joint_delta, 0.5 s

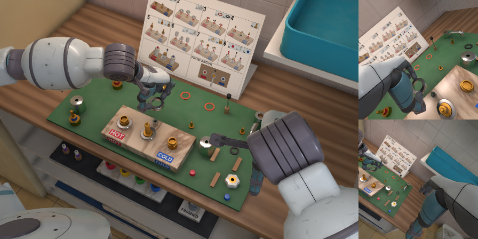R joints 145 47 -70 119 90 -88 48, 627 -79 364, 0 0 -100, 90 44 0, 119, tips 21 -14 152, 30 130 154, 6 130 155. L joints 123 76 -80 122 69 -77 53, 672 366 96, -11 -1 -99, -99 -10 11, 26, tips 24 -26 134, 25 -90 135, 9 -55 79. Torso joints 274. Base. Camera 236 -276 1043, 38 46 -80, 76 -65 -1

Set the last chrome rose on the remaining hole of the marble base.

R498501499502498502500500 L505427520570510452550484t501486495i502514496m500500500 T502 B500500500
